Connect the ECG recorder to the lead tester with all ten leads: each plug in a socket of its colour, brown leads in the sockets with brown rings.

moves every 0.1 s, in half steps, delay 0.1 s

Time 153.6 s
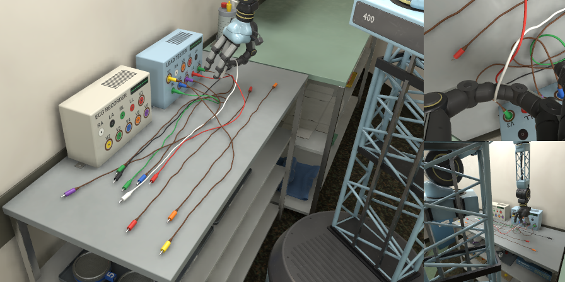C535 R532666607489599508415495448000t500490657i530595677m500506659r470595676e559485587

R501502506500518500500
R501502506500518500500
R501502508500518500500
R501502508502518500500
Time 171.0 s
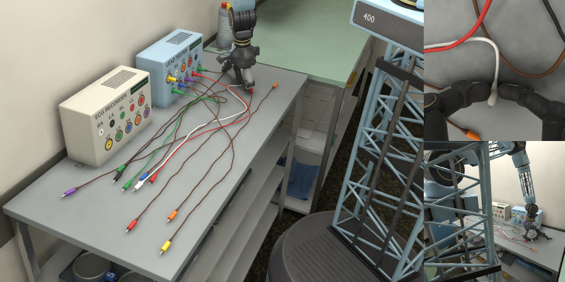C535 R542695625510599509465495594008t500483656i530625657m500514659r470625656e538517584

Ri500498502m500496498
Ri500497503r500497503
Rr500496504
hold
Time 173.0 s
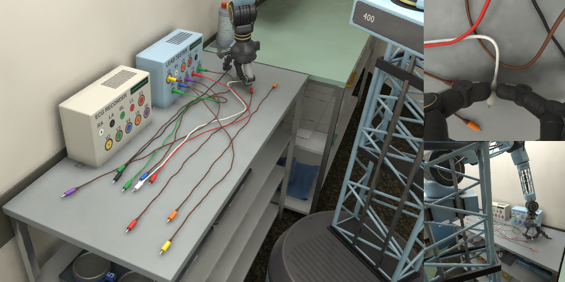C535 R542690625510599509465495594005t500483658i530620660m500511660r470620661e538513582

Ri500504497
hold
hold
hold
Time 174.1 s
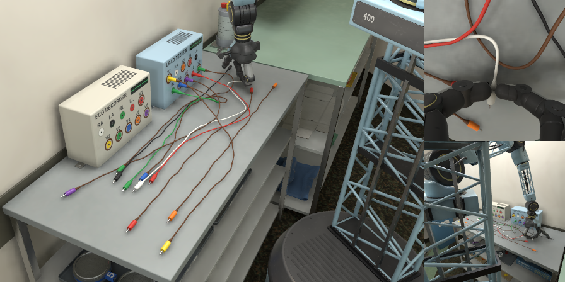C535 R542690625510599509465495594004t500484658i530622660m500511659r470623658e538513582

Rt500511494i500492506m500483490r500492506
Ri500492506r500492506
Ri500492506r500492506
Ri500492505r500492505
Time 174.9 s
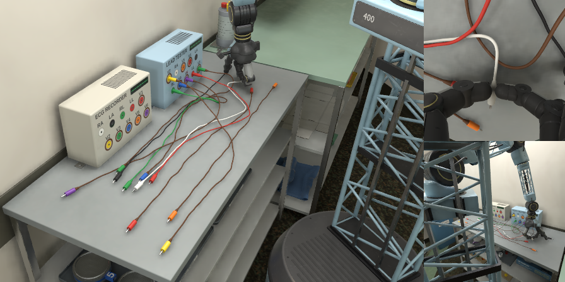C535 R542690625510599509465495594003t500484658i530604672m500511660r470603673e538513582

Ri500495502
Ri500496502r500496502
Rr500497501
Ri500496502r500497501
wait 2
Ri500517490r500516492
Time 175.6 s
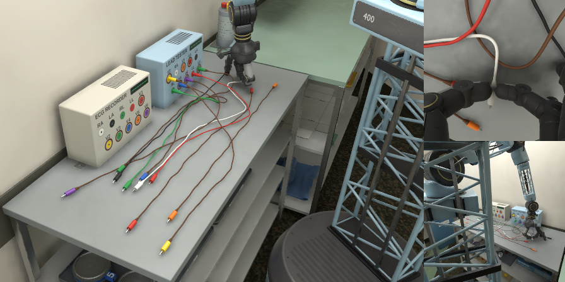C535 R542690625510599509465495594003t500484658i530595676m500511660r470594676e538513582

Ri500522487r500522487
Ri500521486r500521486
Ri500517486r500519485
Rr500512490
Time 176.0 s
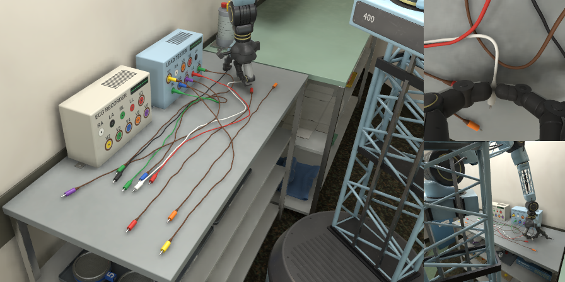C535 R542690625510599509465495594003t500484658i530617664m500511660r470615664e538513582

hold
Rr500503498
Rr500502499
hold
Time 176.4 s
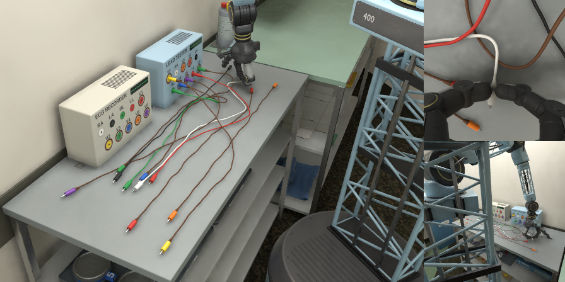C535 R542690625510599509465495594003t500484658i530626655m500511660r470627655e538513582

hold
R499484492500490500500
R498468486500478500500
R497460478500466500500
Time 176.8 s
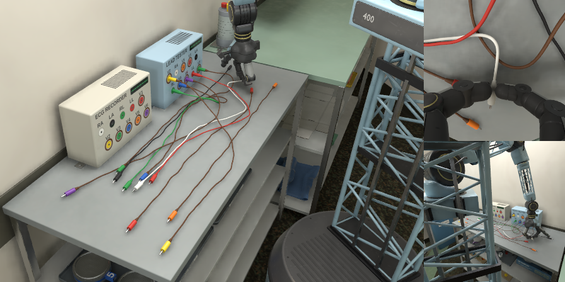C535 R542687624509599510459495591003t500484658i530626655m500511660r470627655e539510581

R497464474500456500500
R490464467500446500500
R483464464500440502500
R481464460500438502500
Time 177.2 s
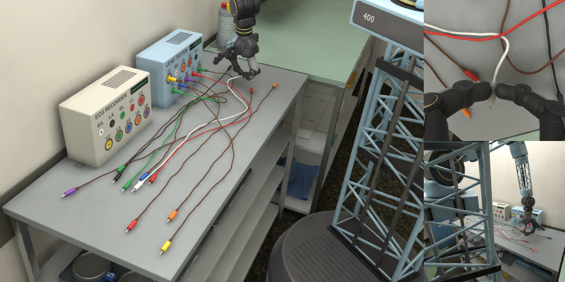C535 R540680618505599513429494570003t500484658i530626655m500511660r470627655e543500581

R477466463500438500500
R471468461500436500500
R467470462500436502500
R465468462498438502500
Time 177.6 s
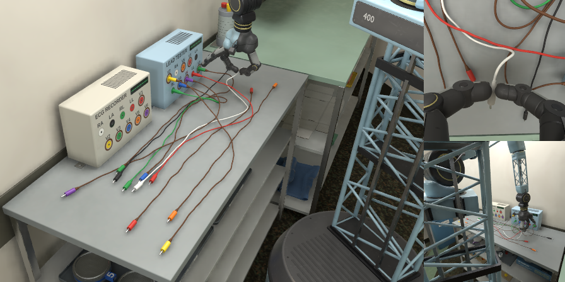C535 R534673610498599514405493532003t500484658i530626655m500511660r470627655e546493578

R461468465498438502500
R457470463498436502500
R453474464500436502500
R449476466500438502500
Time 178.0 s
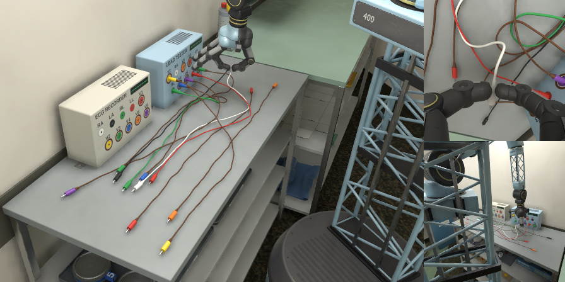C535 R525667602491599511401493487003t500484658i530626655m500511660r470627655e549487577

R447480464498438502500
R445482465498436502500
R445486467498436502500
R443492465496438502500
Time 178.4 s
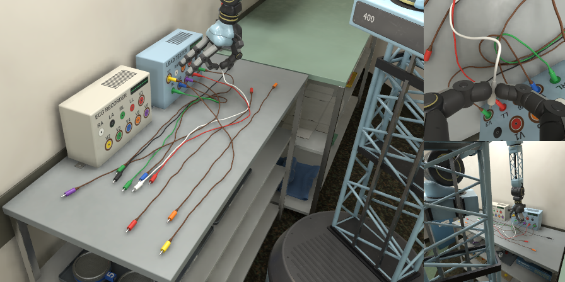C535 R515664596487599507414492450003t500484658i530626655m500511660r470627655e551485577

R443500465496438502500
R448506470498440502500
R450512472498444502500
R457520475498454500500
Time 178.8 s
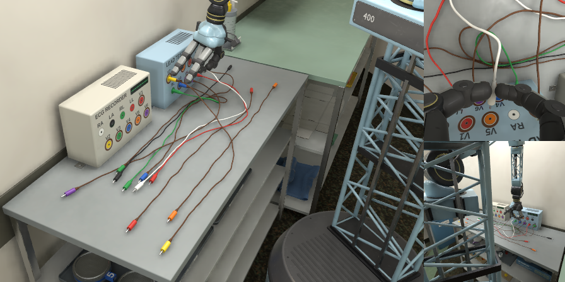C535 R504664589485599499444491418003t500484658i530626655m500511660r470627655e552487581

R464524482498462500500
R471524492498474502500
R477520497498486502500e494528515
R490514497498494500500e493516505
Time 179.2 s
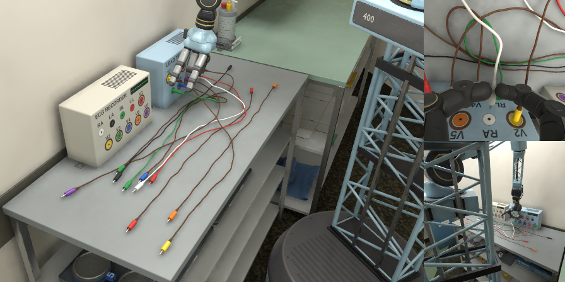C535 R497669586486599495465490407003t500484658i530626655m500511660r470627655e552494587

Re496506501
R500500500500500502500
hold
hold
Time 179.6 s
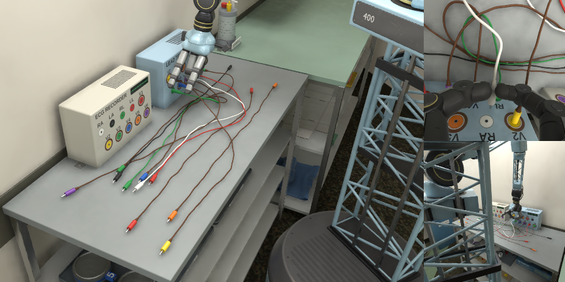C535 R496670586485599494467490406003t500484658i530626655m500511660r470627655e551496588

R487498508500504498500
R476498515499506496500
R470498516
R475500513
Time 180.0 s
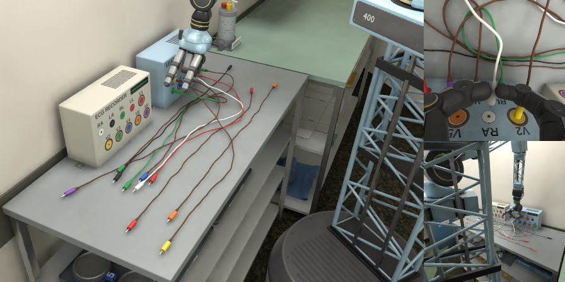C535 R493670588486599494464490407003t500484658i530626655m500511660r470627655e550497588

R479498511
R483498508
R481498508
R483498506
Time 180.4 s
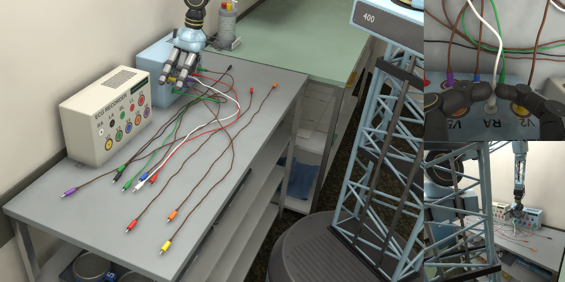C535 R489670590487599494464490407003t500485658i530626655m500511660r470627655e550499589

R487496506
hold
hold
hold
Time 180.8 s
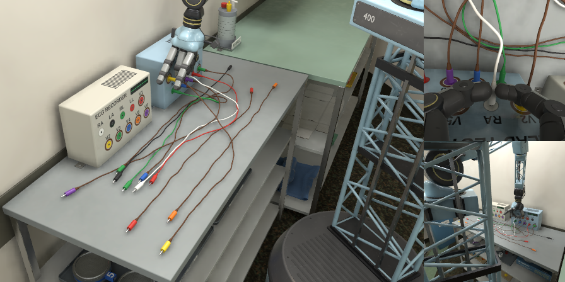C535 R488670590487599494464490407003t500485658i530626655m500511660r470627655e550500589

hold
R492498503
R487498506501498504500
R481496508501498506500
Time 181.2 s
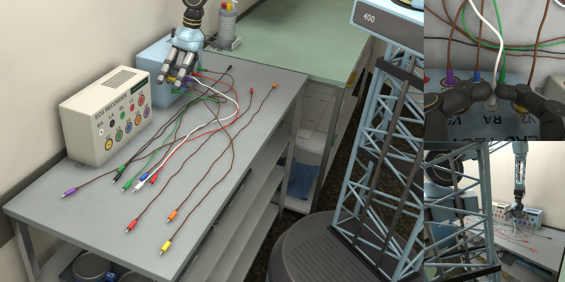C535 R488670590487599494464490407003t500485658i530626655m500511660r470627655e550500589

R479494509503498506500
R477494509502498504500
Rr500503497
Rr500504496
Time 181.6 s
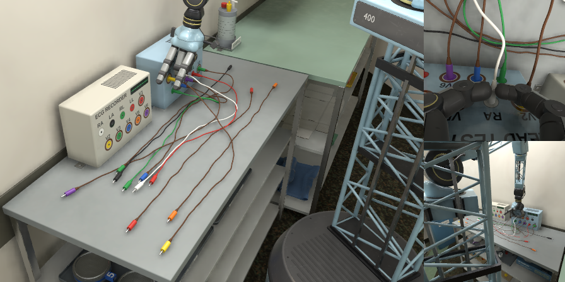C535 R486669591484599495467490406003t500484658i530626655m500511660r470626656e550500589

hold
hold
R488496503t500505497m500491495
R494496501t500501500m500499500r500499501
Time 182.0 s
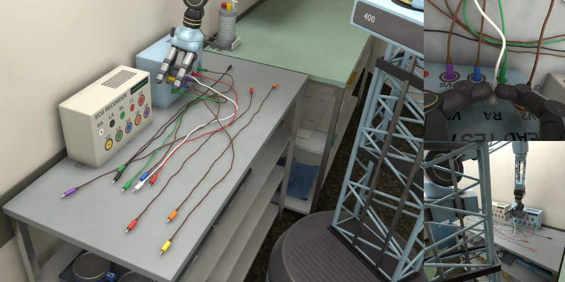C535 R486669591484599495467490406003t500484658i530626655m500511660r470629653e550499589

R498496500t500499500m500501500
R500496498
R502494498t500499500m500501500
R502492498t500499500
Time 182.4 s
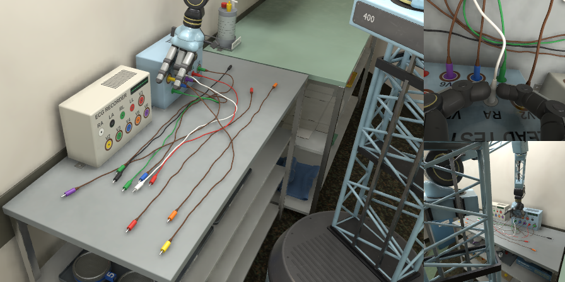C535 R486669591483598496467490406006t500483658i530626655m500512660r470628654e550499589

R506486497t500495499m500505500
R512480497t500494499i500500501m500506500r500498502
R524476499500508500500t500496500i500499501
R537476503500516500500t500499500r500498502
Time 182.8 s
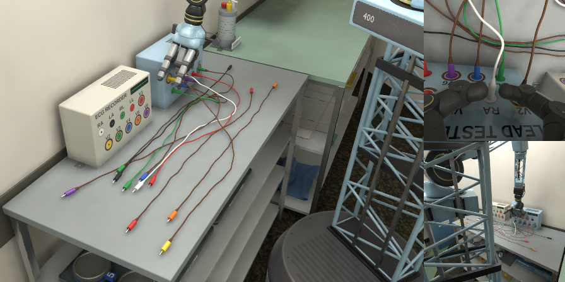C535 R489665591483599496465490407016t500478658i530626655m500518660r470626655e552495588

R556482511500528500500t500501500
R573490519500538498500r500499501
R590498529500548498500
R603506535502554498500
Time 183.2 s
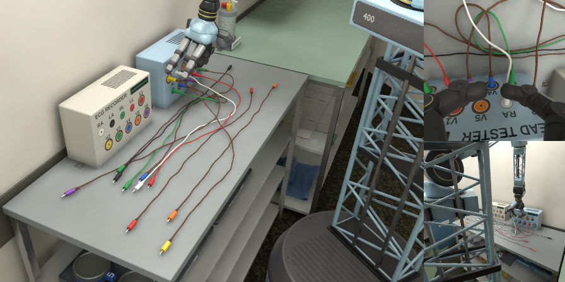C535 R502663594483599500443490419016t500479658i530625656m500518660r470625657e555488585

R612512540502558498500
R616516542501558496500
R617518546501558496500i500500501
R617520548501558496500
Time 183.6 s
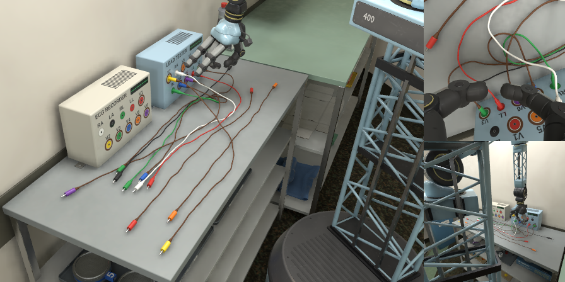C535 R523665602485599506417491444016t500479658i530625656m500518660r470625657e556485585

R617524548501558496500
R617526550501558496500
R613528548499556496500
R607530547499556496500
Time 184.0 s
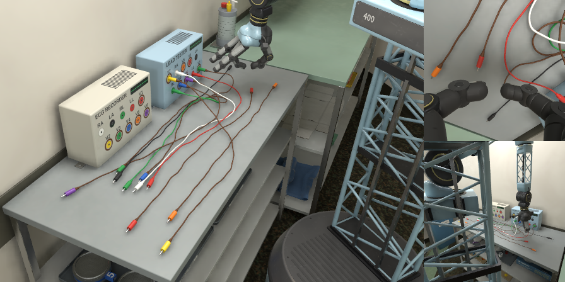C535 R550671613492599512401493488016t500479658i530625657m500518660r470625657e562488594

R592530545500556498500
R579530538500552498500
R560526531500544498500
R543522525500534498500
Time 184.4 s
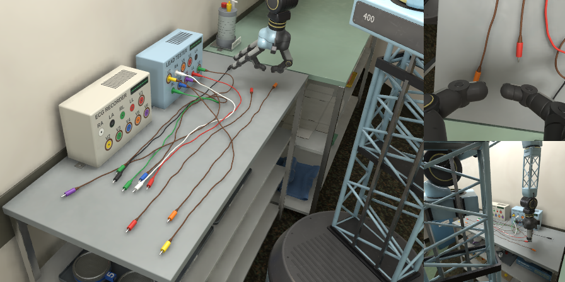C535 R567677621497599513403494524016t500479658i530625657m500518660r470625657e568494604

R526518517500524498500
R516516512500516498500
R507508505
hold
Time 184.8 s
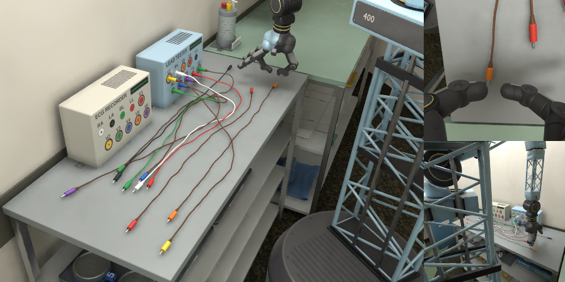C535 R571680624500599513407495537016t500479658i530625657m500518660r470625657e569497607

R502500498
hold
hold
hold
R500518500
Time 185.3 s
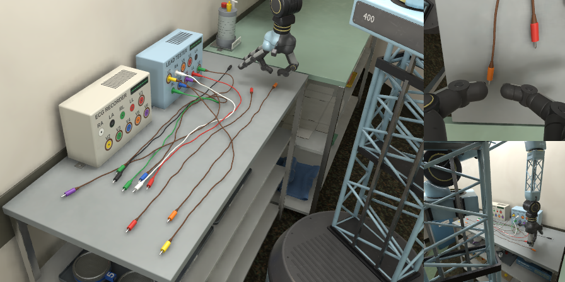C535 R571680624500599513407495536016t500479658i530625657m500518660r470625657e569497607

R502538500
R502554498500498500500
R502554498e497554527
R502548498e499548524
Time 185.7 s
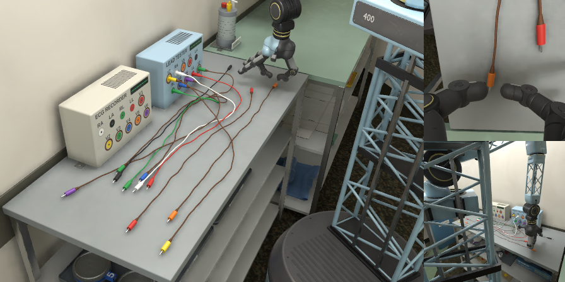C535 R571687624500599513407495536016t500479658i530625657m500518660r470625657e567503609

R502540500e498540518
R500528500500498502500
R500516498
R500506500
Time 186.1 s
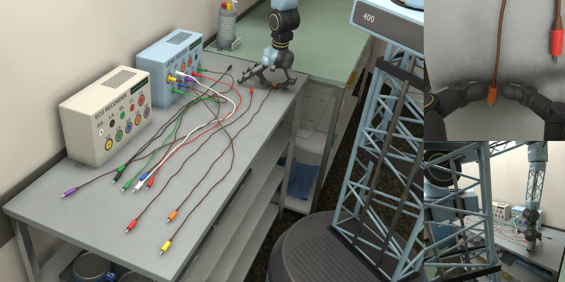C535 R571695624500599513406495535016t500479657i530625657m500518660r470625657e567512613

R500506500
Rt500499502
hold
Rt500500502m500499501
